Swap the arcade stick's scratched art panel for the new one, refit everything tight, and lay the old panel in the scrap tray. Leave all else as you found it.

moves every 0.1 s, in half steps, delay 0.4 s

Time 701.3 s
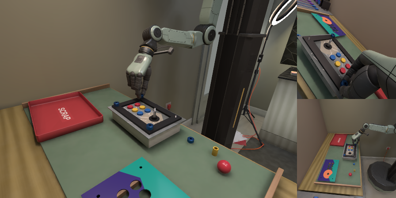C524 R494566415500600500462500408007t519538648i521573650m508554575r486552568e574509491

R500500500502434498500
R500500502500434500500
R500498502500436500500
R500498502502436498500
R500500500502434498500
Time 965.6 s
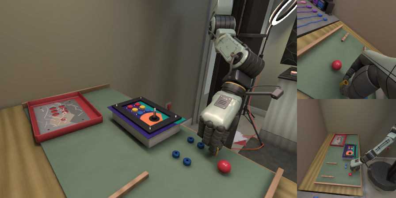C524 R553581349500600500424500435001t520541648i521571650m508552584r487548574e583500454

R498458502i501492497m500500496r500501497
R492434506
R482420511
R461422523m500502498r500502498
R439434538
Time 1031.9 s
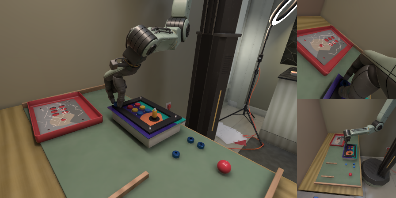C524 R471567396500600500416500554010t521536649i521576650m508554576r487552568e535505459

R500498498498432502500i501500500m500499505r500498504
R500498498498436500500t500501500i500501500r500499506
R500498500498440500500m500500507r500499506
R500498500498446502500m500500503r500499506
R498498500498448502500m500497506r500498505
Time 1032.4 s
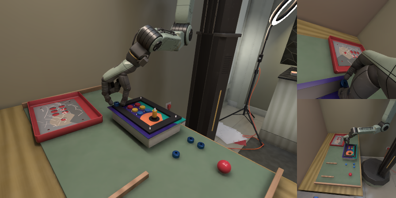C524 R471567396501600501401501487015t520532649i521578650m508554578r487551570e543509477

R500500500498448500500m500498505r500498504
R500500500498450500500m500500506r500499503
R498500500498450500500m500500503
R498500500500450500500m500501502
R500500500500450500500
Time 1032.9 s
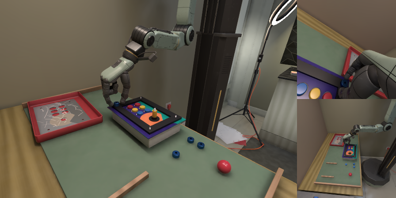C524 R471567396500600501418500443013t520533649i521579650m508551586r487549578e546510485

R500500500500450498500
R500500502500448498500
R500500502500444500500
R498498500500442500500
R498500500500440500500
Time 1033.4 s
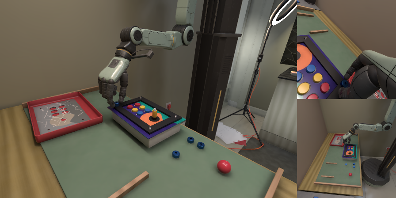C524 R471567396500600500454500411014t520533649i521579650m508552589r487548580e544510483

R498500500500434500500
R500500500500430498500
R500500500502426498500
R500500500502418500500
R498500500502412500500
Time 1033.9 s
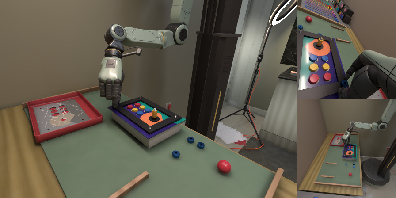C524 R471567396499600500511500401014t520533649i521579650m508552589r487548580e533508476

R500500500502410498500
R500500500502410498500
R500500500502414500500
R500500500502424500500
R502498500504446500500
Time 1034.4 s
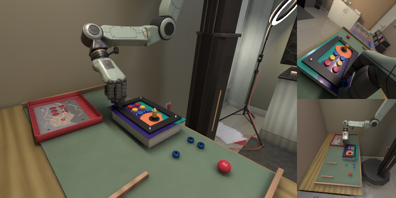C524 R471567396500600499583500445014t520533649i521579650m508552589r487548580e513500462

R502498500504474500500
hold
R500500502
hold
Rt500503500i500498500
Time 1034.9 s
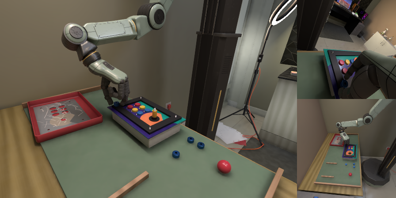C524 R471567396500600500600500492014t520533649i521579650m508552589r487548580e503490448

Rt499505500i500496500
R500500500500502500500i500496500
R500500500500504500500t499505500i500496500
R500500500500506500500t500499500i500496500
R500500500500510500500t500502500i500499500
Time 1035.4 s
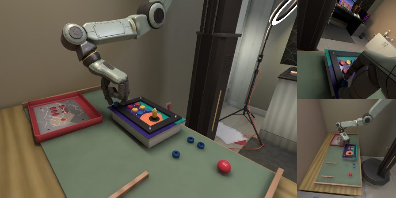C524 R471567396500600500600500491009t520536649i521577650m508552589r487548580e503490448

R500500500500516500500t501507498i501494498m500500499r500500499
R500500500500526500500t501512497i501490497m500500496r500500496
R500500500500536500500t502514496i502488496
R500500502500544502500i502489497m500500496r500500496
R500500500498552502500m500500496r500500497
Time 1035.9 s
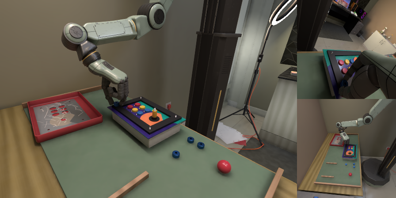C524 R471567396500600500599500483007t519537649i521575650m508552589r487548580e504491450

R500500500498560500500m500500496r500500497
R500500500500564500500m500500496r500500497
R500500500500564500500m500500496r500501497
R500500500498564500500
R502500500498566502500m500500497r500501497
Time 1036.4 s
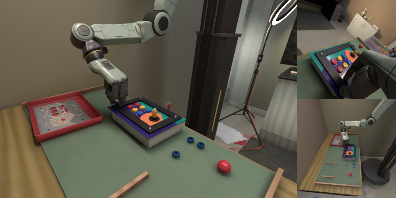C524 R471567396500600500581500441006t519539649i522574650m508553583r487548574e512499460

R502500500500566502500m500501497r500501497
R500500500500564500500
R500500500500564500500
R500500500500564502500m500501499r500502499
R500500500500564502500
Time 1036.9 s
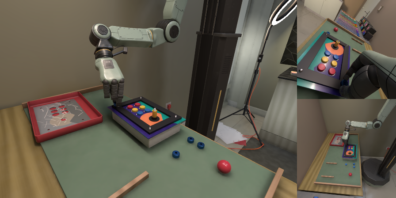C524 R471567396500600500530500405006t519539649i522574650m509553578r487550569e527507473

R502500500500560502500
R500500500500556502500
R500500500500554500500
R500500500500552500500
R500500500500550500500
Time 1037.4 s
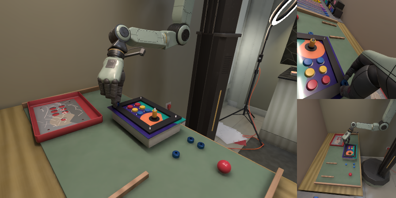C524 R471567396500600500470500405006t519539649i522574650m509554576r487552568e541510482

R500500500500550502500t504513496
R500500500500550502500
R500498500500552500500
R500500500500552500500
R500500500500554500500
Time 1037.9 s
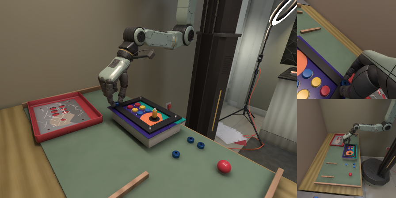C524 R471567396500600500424500435006t519539649i522574650m509554576r487552567e546510485

R500498500500558500500
R500500500500562500500
R500500500502564500500
R500500500502566498500
R498500500500564498500
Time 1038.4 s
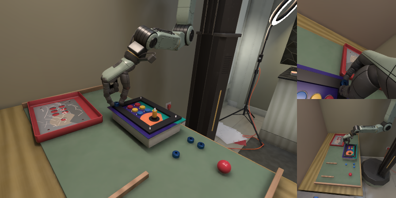C524 R471567396500600499403500476006t520539648i522574650m509554576r487552567e545510481

R498498500502554500500
R500498500502540500500
R500498500500522500500
hold
R500498502
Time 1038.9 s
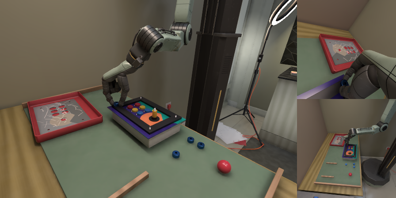C524 R471567396499600500407500538007t518539648i522574650m509554576r487552567e539507467

Rt506513497
hold
R500500502500504498500
R500500502500508498500
R500498500500514500500
R500498500500522500500
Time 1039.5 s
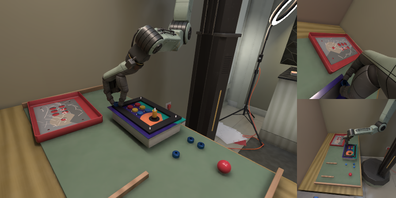C524 R471567396499600500410500543007t518539648i522574650m509554576r487552567e538507465

R500500500502528500500
R500498500502532500500t507514496
R500498500500536500500
R500498502500536500500
R500500502500532498500
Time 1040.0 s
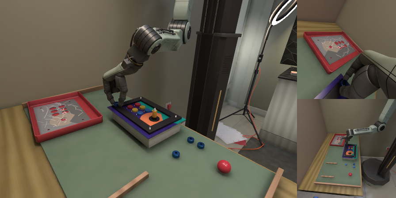C524 R471567396500600500416500555007t518538649i522574650m509554576r487552567e536505460

R500500500500526498500
R500498502500514500500
hold
hold
Rt502510498i500492498
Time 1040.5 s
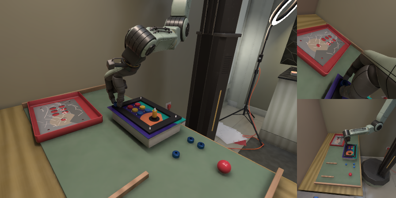C524 R471567396500600500437500578006t520539649i522574650m509554576r487552567e531501451

R502500502t501503499i500497499
Rt499500500i500501500
Rt500499500
Ri500501500
Rt500499500i500501500
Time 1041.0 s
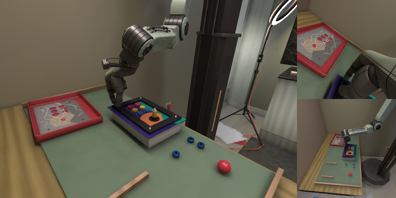C524 R471567396500600500441500580008t521538649i522574650m509554576r487552567e531501451

Rt500497500i500503500
Rt499493500i499507500m500499504r500498503
Rt499490500i498510500m500498508r500497507
Rt499489500i498511500m500498509r500497508
Ri499507500m499499509r500498508
hold
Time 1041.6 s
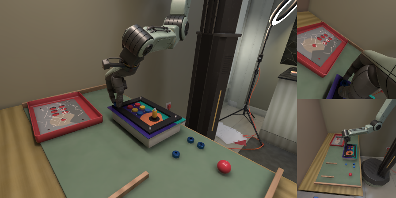C524 R471567396500600500441500580013t521534649i522578650m509554576r487552568e531501451

Rm500500504r500500504
hold
hold
R500498500
R500494500
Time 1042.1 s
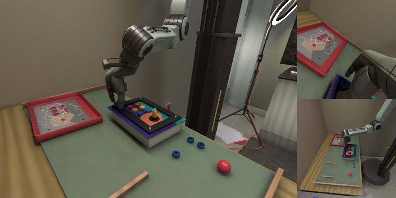C524 R471567396500600500440500580028t520523649i520589650m508552589r487548579e531501451

R500480500
R502468500
R506464496500494500500
R514466487502486500500
R531468469502476500500
R550472450500466500500
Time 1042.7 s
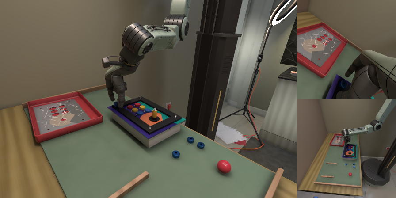C524 R471564396500600500440500580029t520523649i520589650m508552589r487549580e531502451

R566484436500454500500
R573494429500446500500
R575498427500442498500
R575500427498438498500
R573502427498436498500
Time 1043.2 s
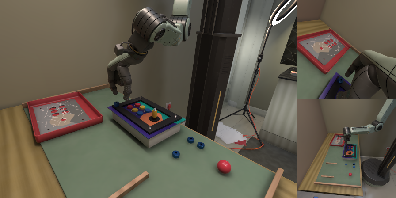C524 R480555387500600500424500565029t520523649i520589650m508552589r487549580e537503451

R573500427498434500500
R573500427498434500500
R573506429498436498500
R568518433498442498500
R560534440498448498500
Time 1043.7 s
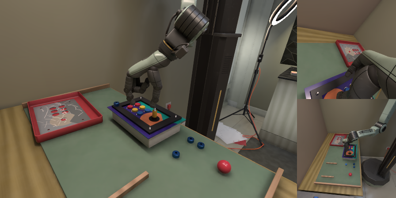C524 R501555367500600501401500511029t520523649i520589650m508552589r487549580e545504453

R544550456498454498500
R529562471498462498500
R515562483498470498500
R506556494498476498500
R500544498498484498500
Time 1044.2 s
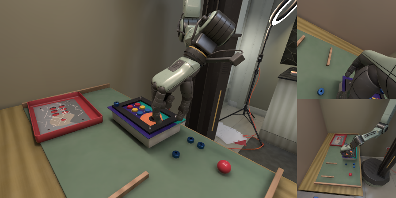C524 R520560349499600501410500457029t520523649i520589650m508552589r487549580e548504452

R498530500498490498500
R498514502
R500506502498500500500
hold
hold
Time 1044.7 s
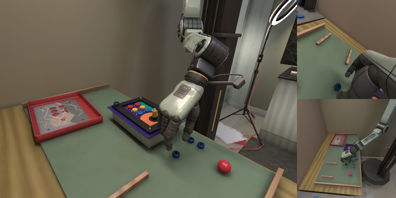C524 R523575346500600501423501436029t520523649i520589650m508552589r487549580e547504453

R498510500t499503500i499498500
R500520500t500506500i500495500
R500524498t500507500i500495500
R500524498t500506500i501494500
R500518500t499505500i500494500
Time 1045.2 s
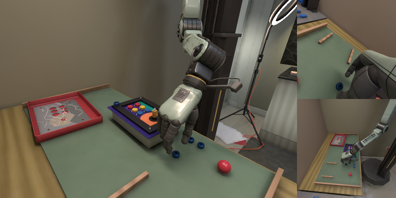C524 R523577346500600500423500436028t520523649i520589650m508552589r487549580e547504454

R500512500t499505500i500494500
Rt500505500i501494500
R500500500t500505500i501494500
Rt500505500i501494500
Rt500505500i500494500
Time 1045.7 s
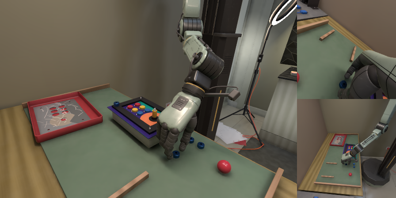C524 R523582346500600500423500436015t519532649i520580650m508552589r487549580e547503452

Rt500502499i500498499
Rt501505498i501495498r500500499
Rt501509497i502492497m500500497r500500496
Rt501511497i502490497m500500496
Rr500500496
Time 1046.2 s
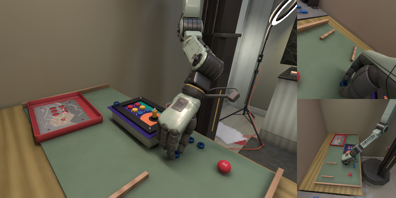C524 R523582346500600500423500436007t519537650i521574651m508552589r487549580e547503452

Rm500500496r500500497
R500496500500498500500m500500496r500500497
R500484500500490500500m500500496r500500497
R500470500500478500500m500500496r500501497
R498462502500464500500
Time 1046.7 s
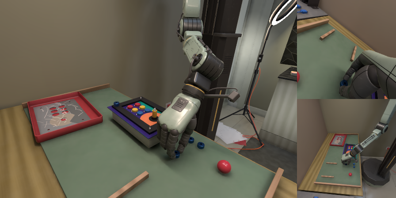C524 R523583346500600500423500436006t519538648i522574650m508552585r487549575e547503452

R498462502500456500500i501490497m500500496r500501497
R498464502500452500500
R496468502500450498500m500501497r500501497
R492470502500452498500
R492472504500452500500
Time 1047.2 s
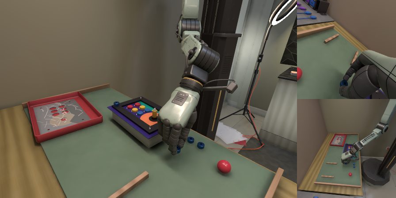C524 R523576346500600500439500421006t519538648i522574650m509552580r487550571e546506458

R492472506500452500500m500501499r500501499
R488474508500450500500
R484478509500450500500
R482482509500450498500
R482482511502448498500
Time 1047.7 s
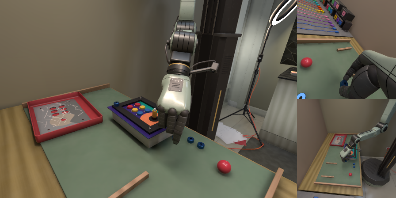C524 R522567347500600500481500402006t519538648i521574650m509553576r487551568e542506461

R476486513502446500500
R473492517502442500500
R471494519502440500500
R467498519502436500500
R461502523502432500500
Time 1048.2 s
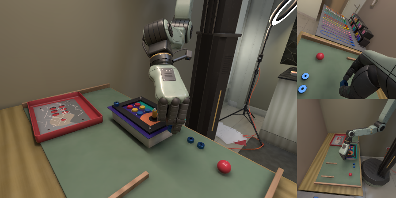C524 R517561349500600500530500405007t519538648i521574650m509554575r487551567e535504456

R459504524502432498500
R467506521502446498500
R477506517502462500500
R488508510502476502500
R494508504502488502500
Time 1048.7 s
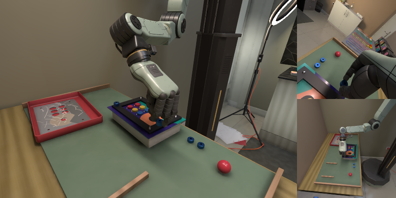C524 R508560355500600499579500439007t519538648i521574650m509554575r487551567e522495442

R498508500502492500500
R500508500502492500500
R500506500500494500500
hold
hold
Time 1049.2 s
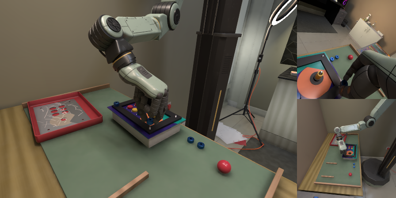C524 R503562358500600500593500463007t519538648i521574650m509554575r487551567e517490436

hold
R500504502500496500500
R500510500500492500500
R500510500500494500500
R500508500500496500500
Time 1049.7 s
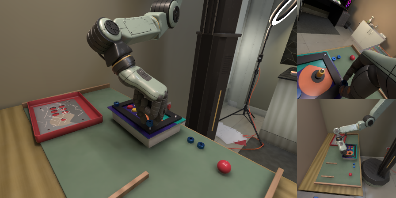C524 R503563357500600500594500467007t519538648i521574650m509554575r487551567e516489435

R500504500
R500502500500498500500
hold
hold
R500500500500506500500
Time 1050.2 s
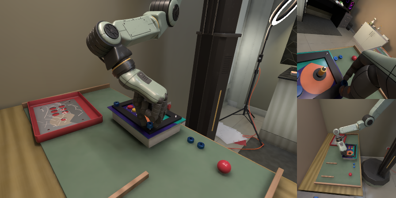C524 R503566358500600500596500471007t519538648i521574650m509554575r487551567e515487433

R500500500500514500500
R500500500500522500500
R500500500500530500500
R500500500500540500500
R500500500500550502500
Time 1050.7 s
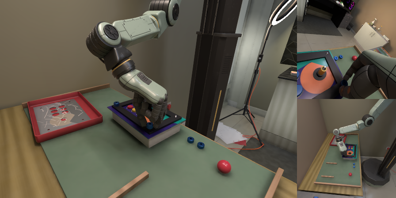C524 R503566358500600500595500469007t519538648i521573650m509554575r487551567e516488434

R500500500500558502500t503510497
R500502500498564500500
R500502500498566500500
R500500502500566500500
R500500502500564500500
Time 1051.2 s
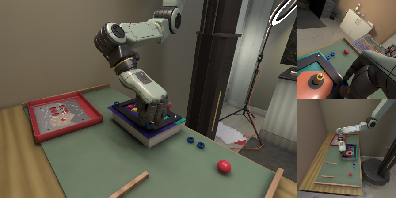C524 R503566358500600501573501431007t519538648i521573650m509554575r487551567e523498447

R500502500500564502500
R500500500500560502500
R502500502500556502500
R500502500500554500500
R500502500500552500500
